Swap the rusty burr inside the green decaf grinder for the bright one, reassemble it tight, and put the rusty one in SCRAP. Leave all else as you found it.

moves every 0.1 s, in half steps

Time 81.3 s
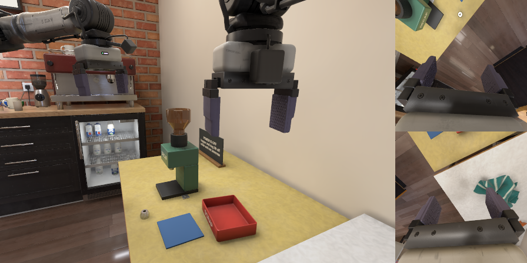C513 R517516317500600504598499521094e529485236 L439505377506600501444504417094e356465395

hold
L503500501500498500500
L507502510501492497500
L520502523503480491500e506520506
L533504538504466486500e512538513
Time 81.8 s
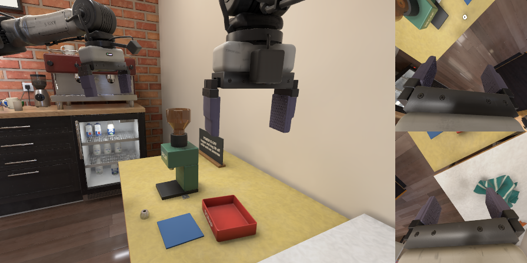C513 R517516317500600504598499521094e529485236 L442506381511599503453508412094e357467396

L546506553505456482500e524550517
L555508562504446480500e529556520
L566508569503436476500e540562521
L573508571504430472500e551566522
L579506571504430472500
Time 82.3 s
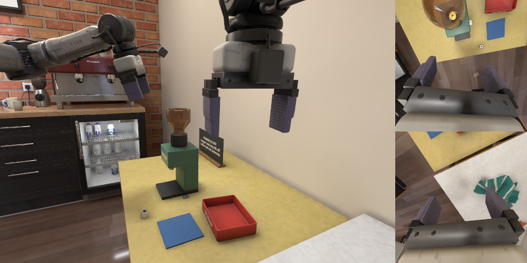C513 R517516317500600504598499521094e529485236 L459508398526595516510514401094e367483401

L584504566501430470500e569556518
L586502559501432470500e567534514
L581494550504438472500e571526511
L575494539502446474500e568526508
L564492530503456476500e558516505
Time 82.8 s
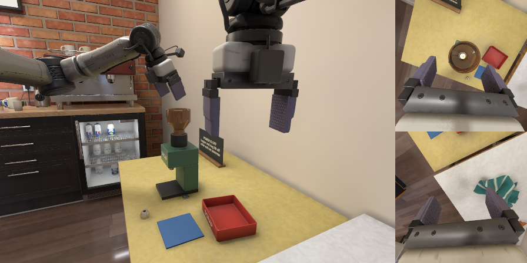C513 R517516317500600504598499521094e529485236 L480507412535587534564505423094e386494405

L551490522503466482500e549508503
L534492514502476487500
L517494507
L505498503501496497500
hold
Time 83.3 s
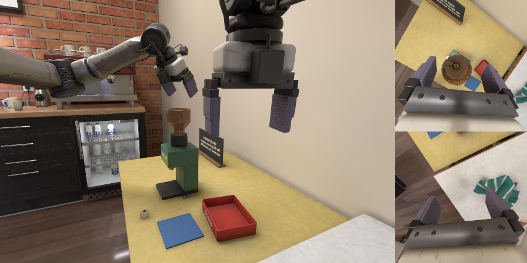C513 R517516317500600504598499521094e529485236 L487506415536584541575500434094e394495405

hold
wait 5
L496520499
L493540498
L491554499
L494556500
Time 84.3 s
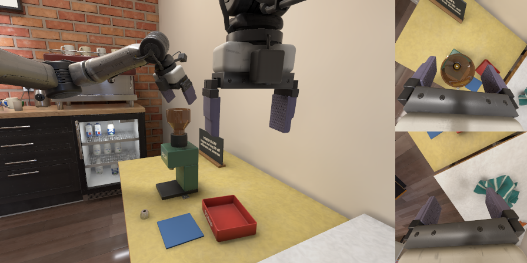C513 R517516317500600504598499521094e529485236 L485513414536584541575500434094e391497405

L498558501
L500554500500500500494
L499544498
L500530500
L500516500
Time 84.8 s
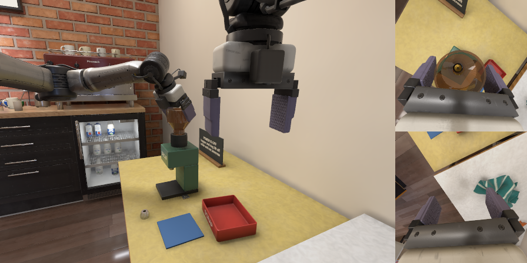C513 R517516317500600504598499521094e529485236 L485526414536584541575500434090e388499404

L500506500500500500494
hold
L500500500500500500494
hold
hold
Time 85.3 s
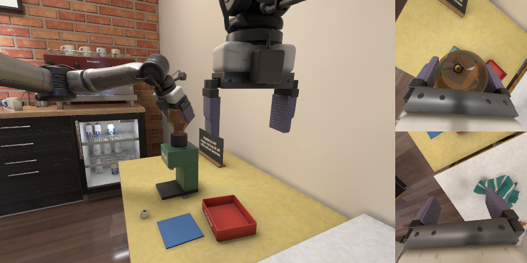C513 R517516317500600504598499521094e529485236 L485527414536584541575500434085e388499404

L500482500
L500462500
L507450502500498500500
L518452503500494500500
L547474502500486500500
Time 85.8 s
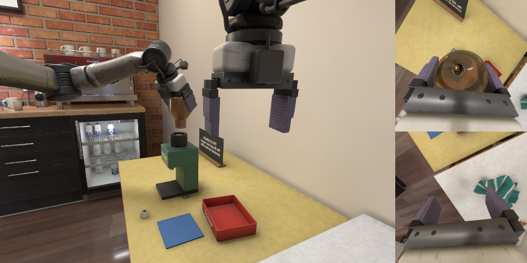C513 R517516317500600504598499521094e529485236 L488517415535584542577500436085e392499405

L573504504500478500500
L582540506500474500500e594534487
L577566505500472500500e586536481
L566584504502470499500e576540476
L558594503502470499500
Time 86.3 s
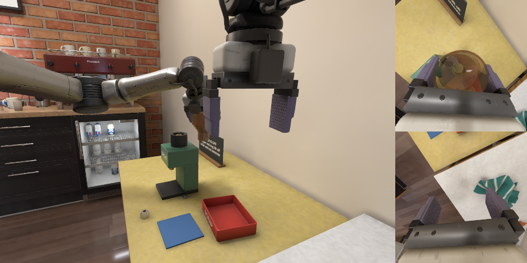C513 R517516317500600504598499521094e529485236 L508531416523584549591500458085e415508400

L556596503499470498500
L556596503499470498500
L556598503500470500500
L556596503502472499500
L551596503502472499500e575524451
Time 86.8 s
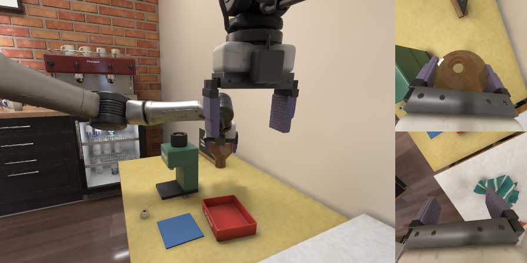C513 R517516317500600504598499521094e529485236 L523557417508584554599500484085e435519389

L544594501500474500500e572506456
L528582502500482500500e552500467
L511568503e528508476
L501550502
L498534501500498500510
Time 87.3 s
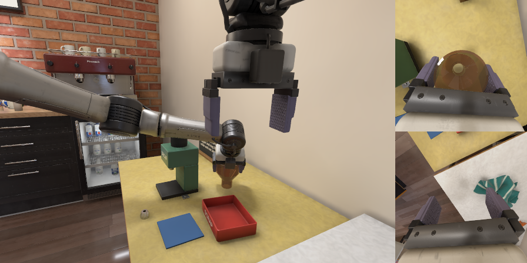C513 R517516317500600504598499521094e529485236 L527576417502584554600500495085e447521381

L500516500
hold
hold
hold
hold
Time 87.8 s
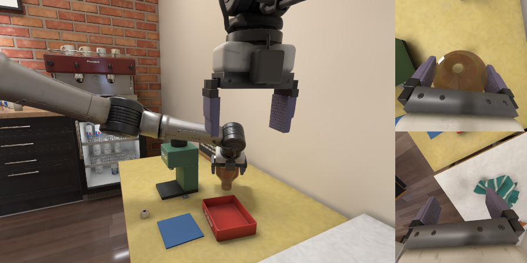C513 R517516317500600504598499521094e529485236 L528577417502584554600500496094e448522380

hold
L500480500
L500458500500502500479
L501436502
L498428501499504498500
L496438499496516499500
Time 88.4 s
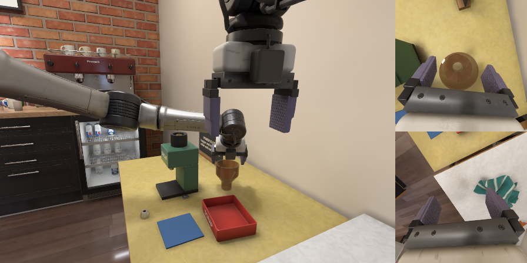C513 R517516317500600504598499521094e529485236 L528565417504584554600500494090e445517384

L489454499492528502500
L483466499490534503500
L480472496490536503500
L478476496489536504500
L477478495489536504500
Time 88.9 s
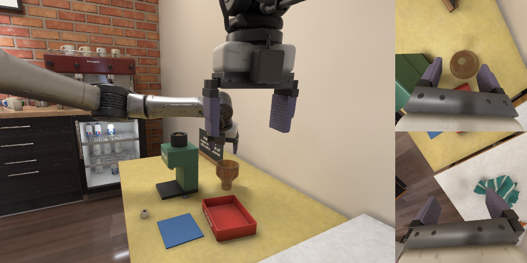C513 R517516317500600504598499521094e529485236 L523555416517588544593500464073e434513392

L475478495491536505500
L475478495491536505500
L474478496491536505500
L474478498492536507500
L474478496492536507500
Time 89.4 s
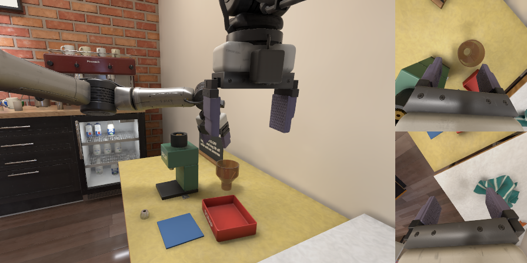C513 R517516317500600504598499521094e529485236 L516549415525592529576500435073e423509398

L474478496492534507500
L474478496492536509500
L474478496493536511500
L474476496495536510500
L472478496494536508500
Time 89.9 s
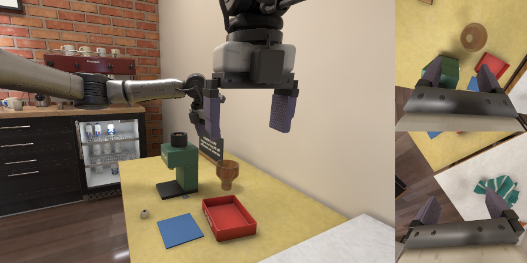C513 R517516317500600504598499521094e529485236 L509542414525596515549500413073e416505401

L472478496495536510500
L470478497497536509500
L472478496497536509500
L470482497497536511500
L468484498497536511500
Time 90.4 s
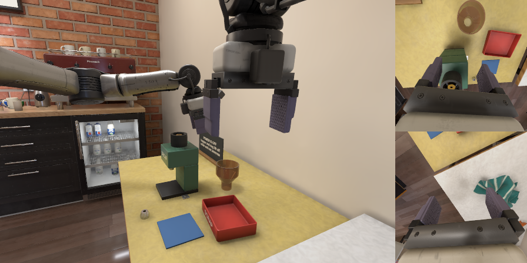C513 R517516317500600504598499521094e529485236 L501537413519598504517500401073e411501403

L465486496499536511500
L463488497499534511500
L463490497499536511500
L464492499501536510500
L464496499502536512500
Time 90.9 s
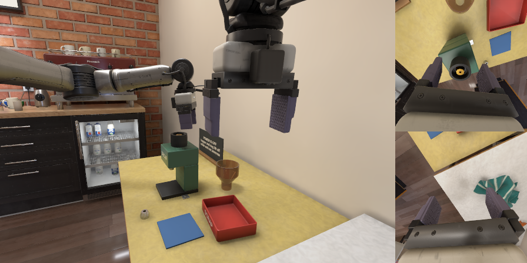C513 R517516317500600504598499521094e529485236 L491533412510599498483500401073e406498404

L463500497504536511500
L464506499503534510500
L473524500503532510500
L484542501502528508500
L494554500501516504500
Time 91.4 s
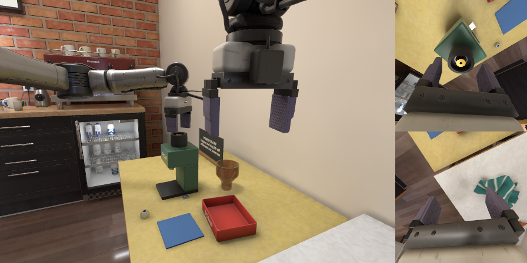C513 R517516317500600504598499521094e529485236 L483538412501600500453500412073e402498404

L497558499501504502460
L500550500500500500460
L500536500500500500460
L500518500
L500506500500500500460
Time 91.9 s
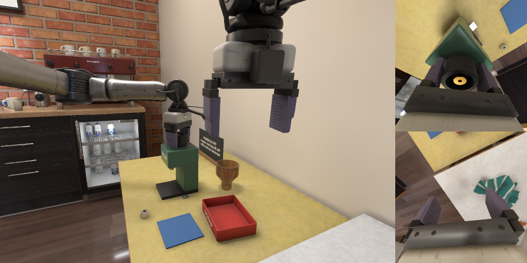C513 R517516317500600504598499521094e529485236 L483549412500600500451500413062e402502404

L500500500500498500460
L499500496500500500490
L499500498500500500490
L499500498500500500490
hold
hold
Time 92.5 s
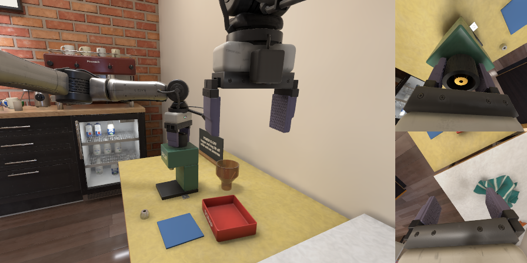C513 R517516317500600504598499521094e529485236 L483549412500600500452500412058e402502404

L499500498500458500500
L499500498500416500500
L499500498499398498500
L499500498501398497500
L499500498501398497500
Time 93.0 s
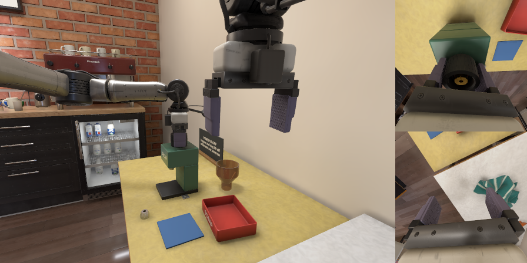C513 R518516317500600504598499521094e529485236 L483549412500600500528500404058e402503404

L499500498501398497500e498498501
L499500498501398497500
L499500498502398499500
L499500498500398500500
L499500498499398498500
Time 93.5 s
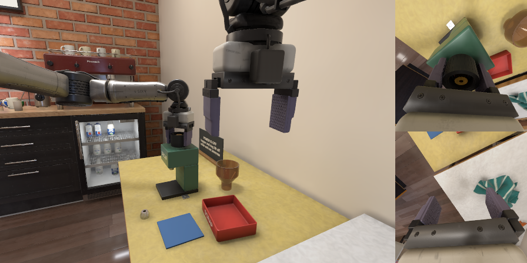C513 R517516317500600504598499521094e529485236 L483549412500600500595500467058e402503403

L499500498501398497500
L499500498501398497500
L499500498501398497500
L499500498501398497500
L499500498501400497500e496496501
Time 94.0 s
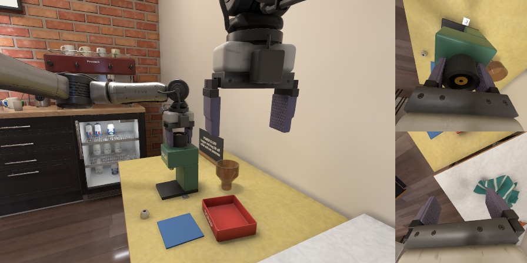C513 R517516317500600504598499521094e529485236 L483549412499600500581501558058e402505403

L499502498501398497500
L499502498501398497500
L499502498501406497510
L499502498501440497508
hold
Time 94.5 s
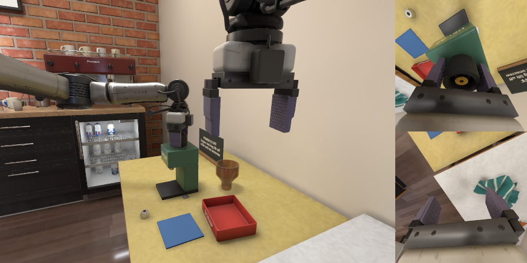C513 R517516317500600504598499521094e529485236 L483549412500600499521501598067e402506403

hold
L499498503502500499500
hold
L500500500
hold
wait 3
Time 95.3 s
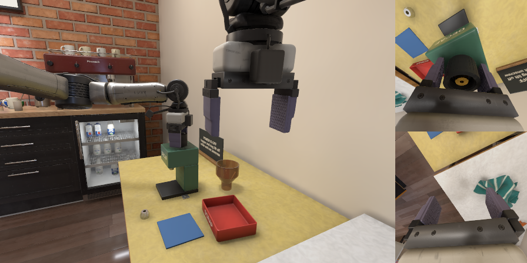C513 R517516317500600504598499521094e529485236 L483549412500600500521500598066e402506403

L500500500500546500500
L500500500500592500500
L500498500500610500500
L500498500501612502500
L500500500501612502500
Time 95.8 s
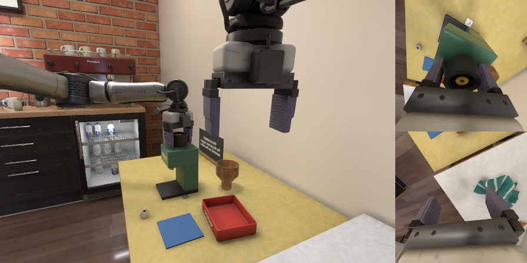C513 R517516317500600504598499521094e529485236 L483549412500600500582500557066e402505403

L500502500500612500500
L500500500500612500500
L500500500501612502500
L500500500501612502500
L500500500500612500500
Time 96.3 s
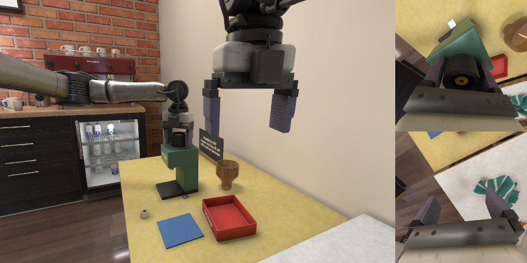C513 R517516317500600504598499521094e529485236 L483549412500600500590500457066e402504403

L500500500500610500500
L500500500500612500500
L500500500500612500500
L500500500501610502500
L500500500501610502500
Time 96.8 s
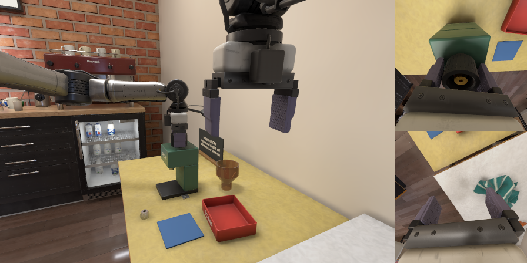C513 R517516317500600504598499521094e529485236 L483549412500600500508500400066e402503404

L502500499500610500500
L500500500500612500500e499488503
L500500500501612502500
L500498500501612502500
L500500500500612500500
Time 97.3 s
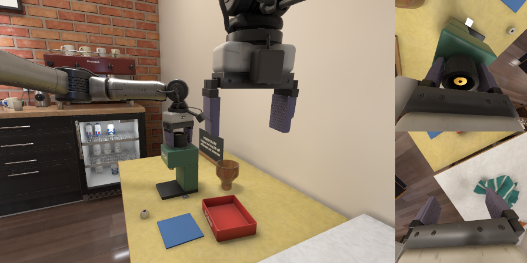C513 R517516317500600504598499521094e529485236 L483549412500600500418500443066e402501404

L498500501500610500500
L498500501501610502500
L500500500501612502500
L502500499501604502500
L500500500500566500500
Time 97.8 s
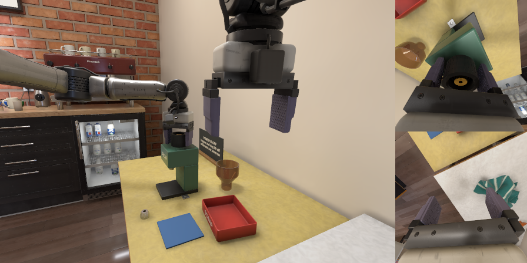C513 R517516317500600504598499521094e529485236 L483549412500600501408500540066e402500404

L500500500
hold
L500500500500500500460
L500500500500500500460
L500500500500500500460
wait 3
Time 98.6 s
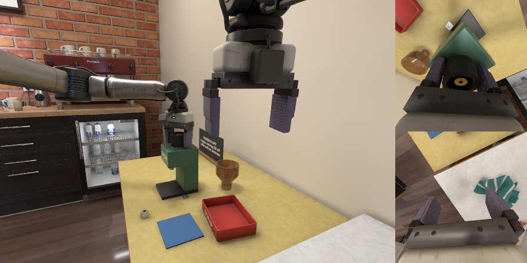C513 R517516317500600504598499521094e529485236 L483549412501600500413500550061e401500404

L500500500500500500460
L500500500500500500490
L500500500500500500490
L500500500500500500490
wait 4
L500500500500452500500
L500500500500406500500
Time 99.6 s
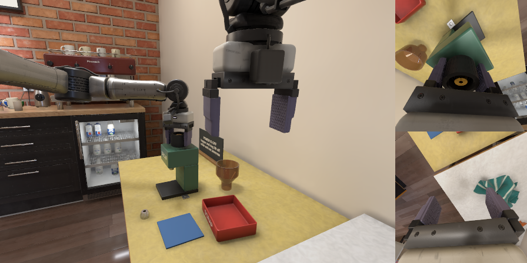C513 R517516317500600504598499521094e529485236 L483549412500600500404500527058e401500404

L500500500500390500500
L500500500499390498500
L498500501499388498500
L498500501499388498500e498498501
L498500501499388498500
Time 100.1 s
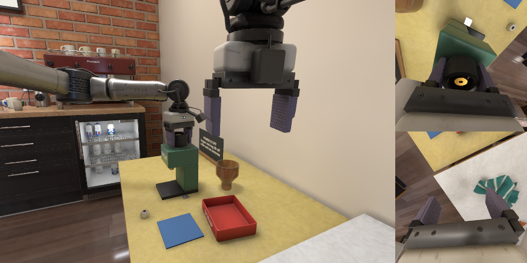C513 R518516317500600504598499521094e529485236 L483549412499600500427500431058e402501404

L497500499499388498500
L497500499501388497500
L497500499501388497500
L496500499501388497500
L495502497501388497500
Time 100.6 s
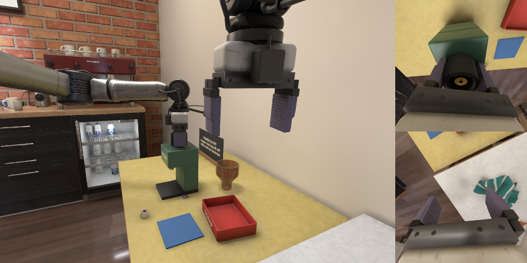C513 R518516317500600504598499521094e529485236 L483549412499600499524499403058e402503404

L495502497503388497500
L497502497503390497500
L497502497502388499500e498498501
L496502495502388499500
L496502495502388499500
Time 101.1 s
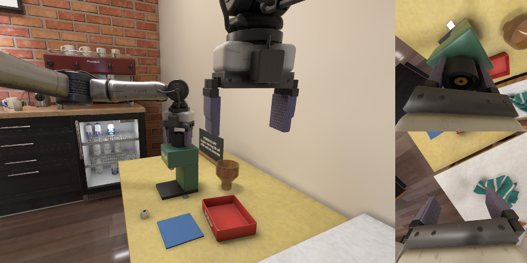C513 R518516318500600504598499521094e529485236 L483549413500600500596500472058e402503403

L496502495500388500500
L498502494500390500500
L498502494500390500500
L498502494499390498500
L501502496499388498500
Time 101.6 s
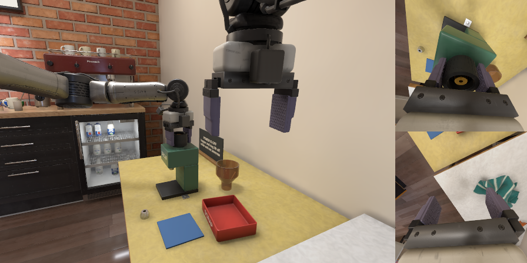C513 R517516318500600504598499521094e529485236 L483549413500600500573500569058e402505403

L501502496501388497500
L501502496501396497510
L501502496501436497508
L501502497502476499500
hold
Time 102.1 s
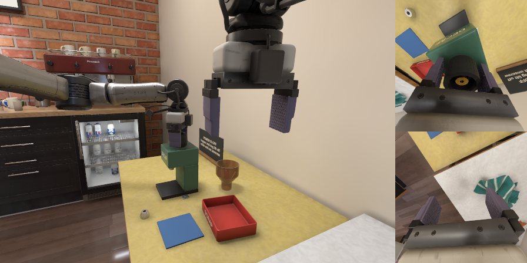C513 R517516317500600504598499521094e529485236 L483549412499600500520500598066e402506403

hold
hold
L500500500
hold
hold
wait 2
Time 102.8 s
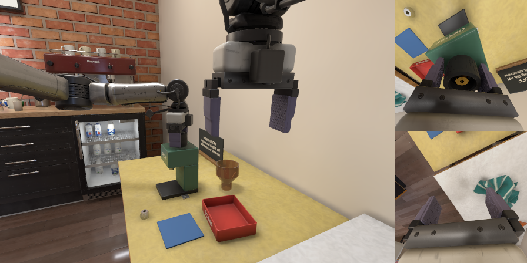C513 R517516317500600504598499521094e529485236 L483549412500600500521500598066e402506403

L500500500500546500500
L500500500500592500500
L500500500500608500500e497488503
L500500500500610500500
L500500500501610502500
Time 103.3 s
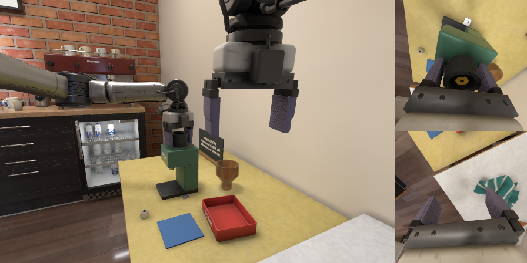C513 R517516317500600504598499521094e529485236 L483549412501600500587499549066e401504403

L500500500501610502500
L500500500500608500500
L500500500500608500500
L500500500501608502500
L500500500501610502500
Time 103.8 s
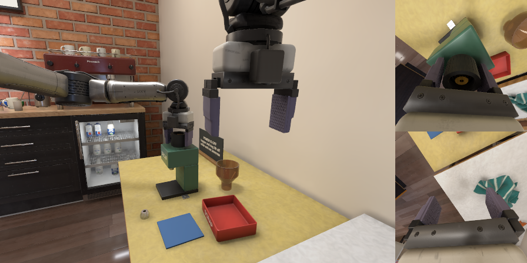C513 R517516317500600504598499521094e529485236 L483549412500600500588500452066e402503403

L500500500500610500500
L500500500500608500500
L500500500501608502500
L500500500501610502500
L502500499500608500500
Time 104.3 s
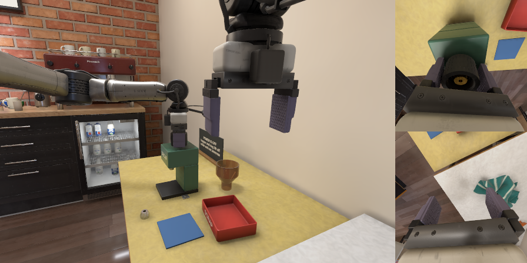C513 R517516317500600504598499521094e529485236 L483549412500600500504500400066e402503404

L500500500500608500500
L500500500501610502500
L500500500501610502500
L500500500499608503500e501490502
L500500500498608501500
